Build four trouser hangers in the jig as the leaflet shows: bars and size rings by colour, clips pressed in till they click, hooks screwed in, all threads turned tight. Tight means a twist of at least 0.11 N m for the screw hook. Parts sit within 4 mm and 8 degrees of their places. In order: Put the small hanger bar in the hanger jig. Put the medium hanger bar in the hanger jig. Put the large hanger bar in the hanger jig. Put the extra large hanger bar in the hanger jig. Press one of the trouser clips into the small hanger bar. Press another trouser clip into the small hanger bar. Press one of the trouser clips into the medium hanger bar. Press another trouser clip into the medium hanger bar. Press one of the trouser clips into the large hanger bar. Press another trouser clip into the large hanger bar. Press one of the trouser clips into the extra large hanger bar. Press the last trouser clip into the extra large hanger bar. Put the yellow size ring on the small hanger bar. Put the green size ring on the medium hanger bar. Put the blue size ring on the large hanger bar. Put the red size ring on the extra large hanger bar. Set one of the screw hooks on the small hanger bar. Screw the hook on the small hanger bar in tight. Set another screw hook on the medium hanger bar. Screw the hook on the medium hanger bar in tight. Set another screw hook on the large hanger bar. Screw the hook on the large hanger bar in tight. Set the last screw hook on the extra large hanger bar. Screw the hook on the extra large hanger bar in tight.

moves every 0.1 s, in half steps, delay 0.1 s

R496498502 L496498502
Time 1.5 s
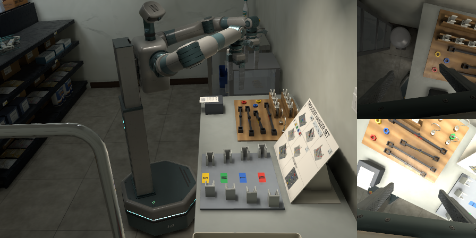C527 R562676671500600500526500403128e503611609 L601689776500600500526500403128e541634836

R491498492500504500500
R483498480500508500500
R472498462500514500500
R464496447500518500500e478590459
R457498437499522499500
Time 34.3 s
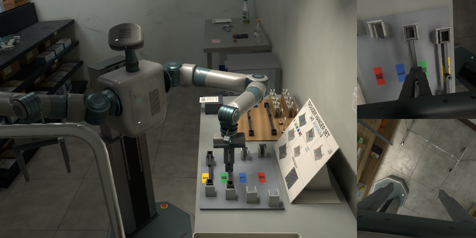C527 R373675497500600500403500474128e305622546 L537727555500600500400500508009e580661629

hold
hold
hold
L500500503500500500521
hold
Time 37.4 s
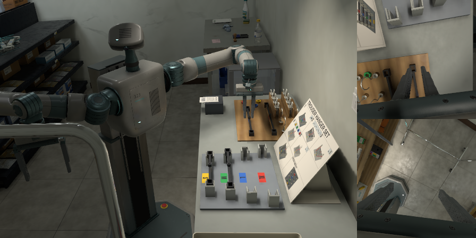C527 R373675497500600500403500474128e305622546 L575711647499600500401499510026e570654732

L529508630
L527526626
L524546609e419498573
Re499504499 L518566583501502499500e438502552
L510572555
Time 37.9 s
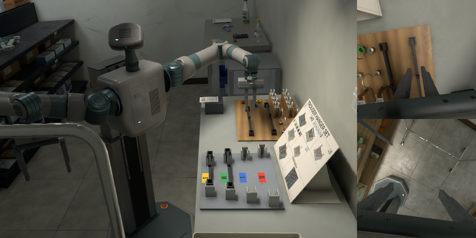C527 R373675497500600500403500474128e305622546 L582715675500600500400500510026e550653753

L506562529
L502546513
L499528504
L499514501
L499506501
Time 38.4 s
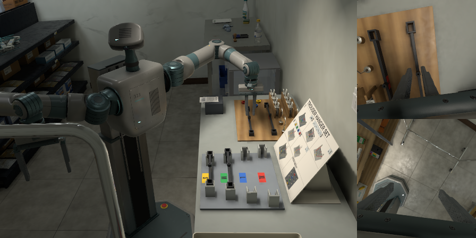C527 R373675497500600500403500474128e305622545 L583727682500600500401500511026e545653757

hold
hold
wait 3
L497500497
hold
hold
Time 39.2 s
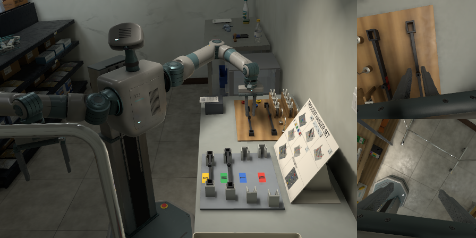C527 R373675497500600500403500474128e305622545 L583728682500600500401500511026e545653757

hold
hold
L497508500
L496520502
L496536502500498500500
L497544500
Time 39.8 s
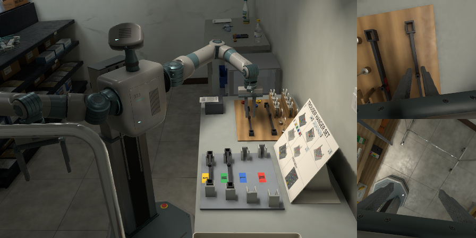C527 R373675497500600500403500474128e305622545 L583731681500600500401500511026e546653757

L497544500
L499536501
L499524501
L500516500
hold
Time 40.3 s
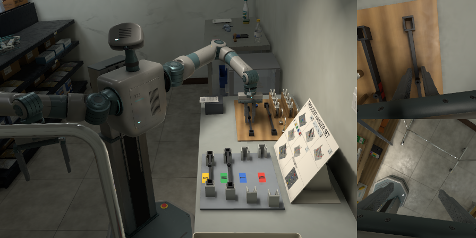C527 R373675497500600500403500474128e305622545 L583739681500600500401500510026e547653756

hold
hold
L497498500500500500474
hold
hold
hold
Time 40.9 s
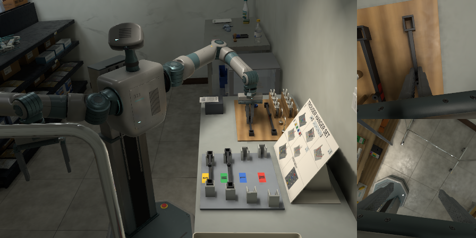C527 R373675497500600500403500474128e305622545 L582740681500600500401500510009e547653756

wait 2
L499484501
L500464500
L500430500
L498402496
L494386479
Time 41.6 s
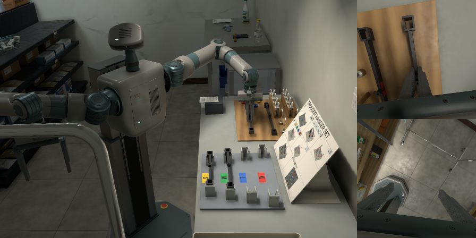C527 R373675497500600500403500474128e305622545 L583734681500600500401500510009e546653756

L490386457
L484404427
L480428402
L477454384
L475474374
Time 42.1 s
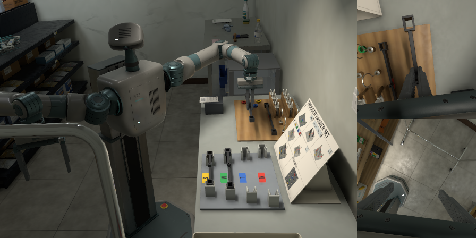C527 R373675497500600500403500474128e305622545 L580712670501600500400501510009e554653750

Re500498500 L472488371e591500391
L471496370e585496386
L472498371
L472498371
L474498370
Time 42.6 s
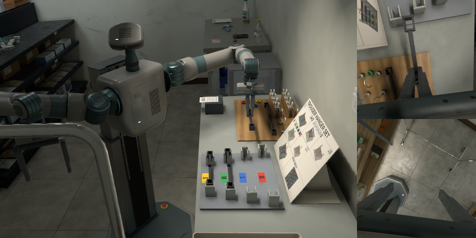C527 R373675497500600500403500474128e305622545 L575709642500600501400500510009e574653726

L474498370497498500500
L472498371e546494364
L474498373
L474498373
L472498371
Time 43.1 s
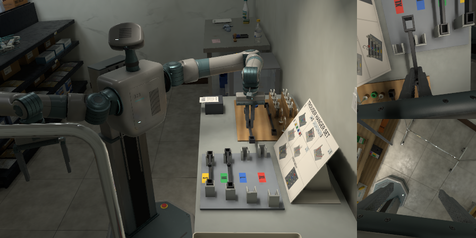C527 R373675497500600500403500474128e305622546 L570709614500600501400500509009e586652696

L474498370
L475498371
L474498373
L474500373
L474504373e484494371
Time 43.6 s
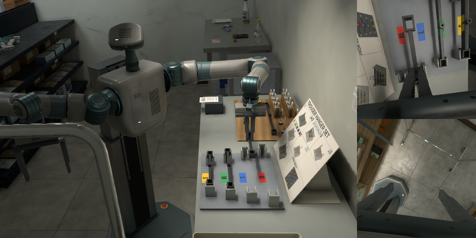C527 R373675497500600500403500474128e305622546 L564709585500600501400500509009e589653665

L474510375
L478520387499498499500
L481532403
L489540434
L493540462
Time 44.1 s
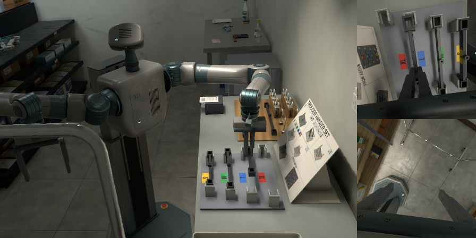C527 R373675497500600500403500474128e305622546 L559713558500600501400500508009e584653639

L498530485
L500520497
hold
L500504503
hold
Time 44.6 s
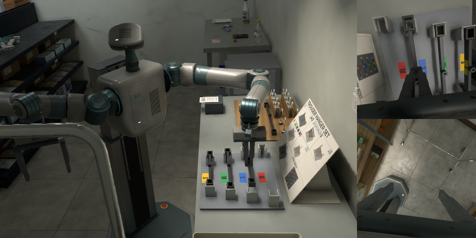C527 R373675497500600500403500474128e305622546 L558719553500600500400500508009e582657634

hold
hold
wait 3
L500496506
hold
hold
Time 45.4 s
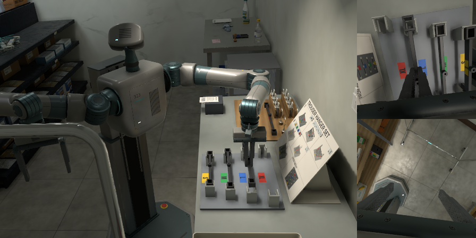C527 R373675497500600500403500474128e305622546 L558719553500600500400500508009e582657634

L500498503
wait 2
L499508501
L499518501
L500526503
L500528503
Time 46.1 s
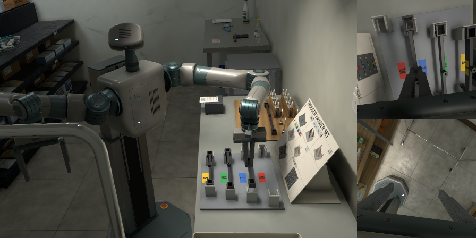C527 R373675497500600500403500474128e305622546 L558720553500600500400500508009e582658635

L500528503
L499528504
L500522503
L500516503
hold
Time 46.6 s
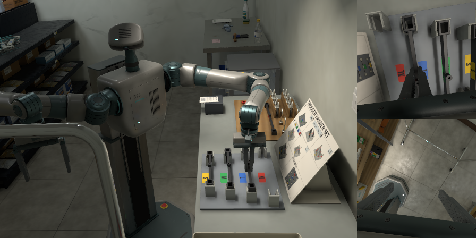C527 R373675497500600500403500474128e305622546 L558727554500600500400500508009e582662635

hold
L500500503
L500500503
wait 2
L499500501497500500521
hold
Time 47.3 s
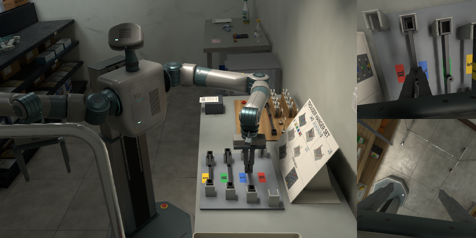C527 R373675497500600500403500474128e305622546 L558728553500600501400500508009e582662634

hold
L500498503
L500490503
L500472503
L504446511
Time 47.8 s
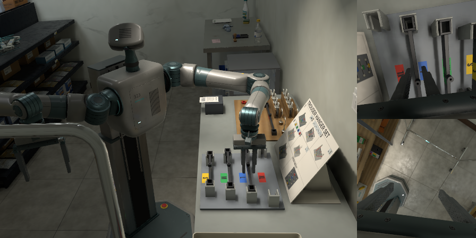C527 R373675497500600500403500474128e305622546 L558728553500600500400500508030e582662635

L510418528e510450522
L522414557
L537430588
L545458615500502500496
L553478627
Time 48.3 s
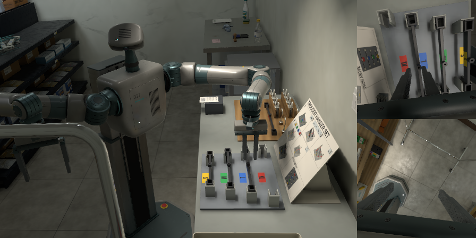C527 R372675497500600500403500474128e305622546 L561714561501600500400501508030e585654643

L555490631
L553496633501500501500e509498631
L552498634e503498636
L553498633e495500635
L553498633e487504635
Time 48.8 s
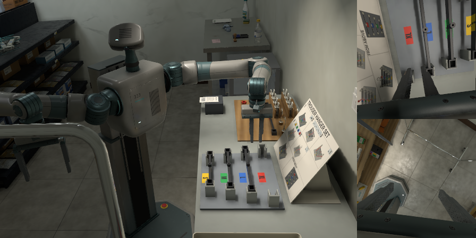C527 R373675497500600500403500474128e305622546 L573711589500600499400500509026e589653672

L553500633e480502632
L553500633e472500631
L553498633
L552498631
L552498631
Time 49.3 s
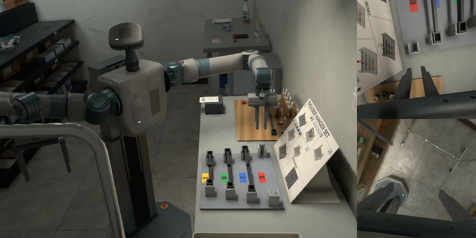C527 R373675497500600500403500474128e305622546 L585711617500600500400500509026e584653702

L553498630
L555498631
L555500631
L553498633
L552498631
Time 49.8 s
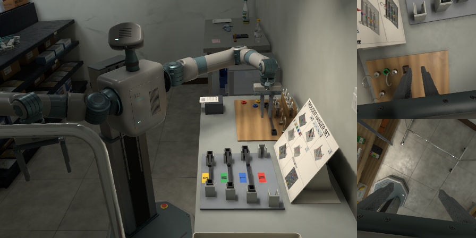C527 R373675497500600500403500474128e305622546 L597711646500600500400500509026e573654727

L552500631
L550504627
L550508622
L542514604
L530520580
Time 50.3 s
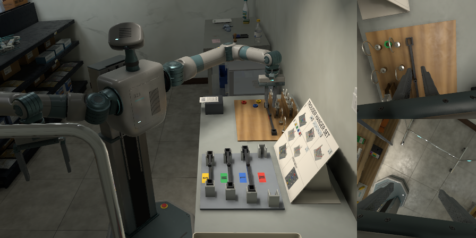C527 R373675497500600500403500474128e305622546 L608712674500600500400500509026e561653743

L519522551
L510520528
L504514511
hold
hold
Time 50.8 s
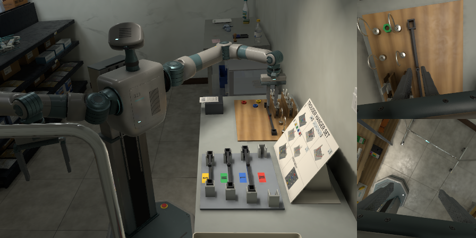C527 R373675497500600500403500474128e305622545 L613716685500600500400500509026e556653747

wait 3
L497498500
hold
hold
L496514499
L493530499
L493552499500502500500
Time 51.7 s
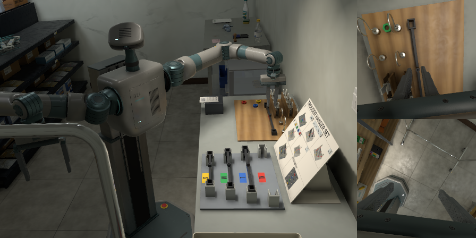C527 R373675497500600500403500474128e305622545 L613717685500600500400500509026e556653748

L496566499
L497576500
L497576500
L499566501
L499552501
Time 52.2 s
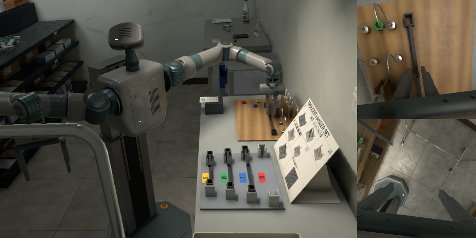C527 R373675497500600500403500474128e305622545 L612731684500600500400500510026e557654747

L499534501
L497522500
hold
hold
hold
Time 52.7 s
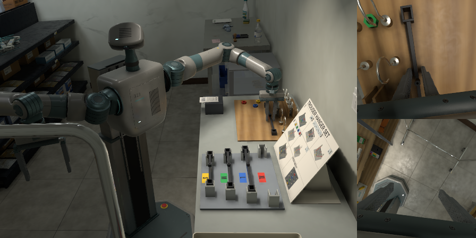C527 R373675497500600500403500474128e305622545 L612740685500600500400500510026e557655746

L499498501500500500474
hold
hold
hold
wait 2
L497482500
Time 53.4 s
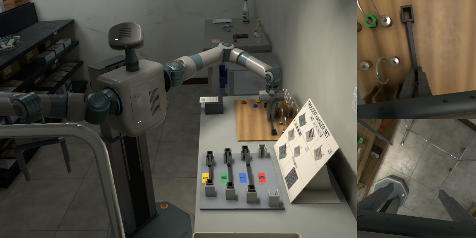C527 R373675497500600500403500474128e305622545 L612740685500600500400500510009e557655746

L497460500
L500424500
L497394497
L493378483
L489380464
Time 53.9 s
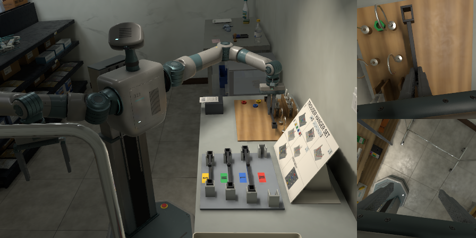C527 R373675497500600500403500474128e305622545 L612726684500600500400500510009e556654747

L480404429
L473434398
Re500502500 L467462377e560500433
L464480369
L463490363
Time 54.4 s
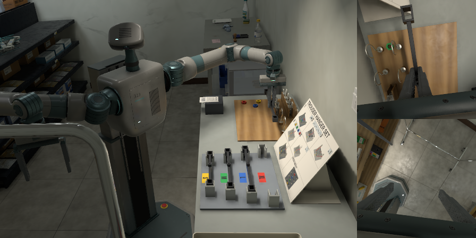C527 R373675497500600500403500474128e305622545 L608710666500600501400500510009e564654739

L462494362
L464498366
L464498366
L464498366
L464498366e547498387
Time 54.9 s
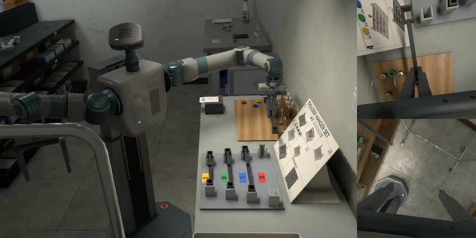C527 R373675497500600500403500474128e305622546 L600709636500600501400500510009e577653719

L464498366e542498383
L464498366499498499500e537494377
L464498366
L464498366
L465498368
